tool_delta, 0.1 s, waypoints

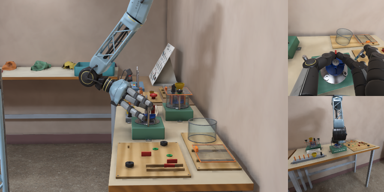R 22 376 1636, 88 42 -20, -19 -7 -98, 0, tips 0 -13 175, 30 93 177, 0 9 178, -30 93 177. Camera 484, 0 20 98, 100 0 0

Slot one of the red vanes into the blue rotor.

R494500503500500501500t500511495i500500500m500481491r500500500
